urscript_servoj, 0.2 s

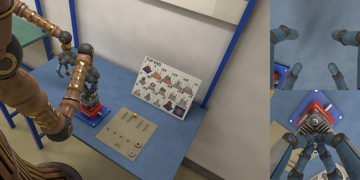R joints -11 10 -32 104 6 -112 27, 478 83 205, 0 0 -100, 95 31 0, 6, tips 0 -13 179, 13 0 179, 0 13 179, -13 1 179. L joints 73 70 -129 103 57 -60 -43, 499 396 115, 0 0 -100, -1 100 0, 101, tips 0 60 179, 61 0 179, 0 -60 179, -60 0 179. Torso joints 692. Base. Camera 73 -745 1108, 49 52 -69, 78 -62 9
servoj([-0.1918, 0.1801, -0.5598, 1.8069, 0.1003, -1.9538, 0.4654]) # right
rq_move(247) # right
set_thumb([0.000, -0.013, 0.179]) # right
set_index([0.013, 0.000, 0.179]) # right
set_middle([0.000, 0.013, 0.179]) # right
set_ring([-0.013, 0.001, 0.179]) # right
servoj([1.2657, 1.2164, -2.2547, 1.7986, 0.9943, -1.0498, -0.7421]) # left
rq_move(123) # left
set_thumb([0.000, 0.060, 0.179]) # left
set_index([0.061, 0.000, 0.179]) # left
set_middle([0.000, -0.060, 0.179]) # left
set_ring([-0.060, 0.000, 0.179]) # left
set_torso([0.692])
set_base([0.000, 0.000, 0.0000])

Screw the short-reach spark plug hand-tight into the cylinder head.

servoj([-0.2378, 0.1735, -0.5043, 1.8094, 0.0921, -1.9546, 0.8636]) # right
rq_move(255) # right
set_thumb([0.000, -0.006, 0.175]) # right
set_index([0.003, 0.001, 0.173]) # right
set_middle([-0.001, 0.001, 0.172]) # right
set_ring([-0.002, 0.000, 0.173]) # right
set_index([0.062, 0.000, 0.179]) # left
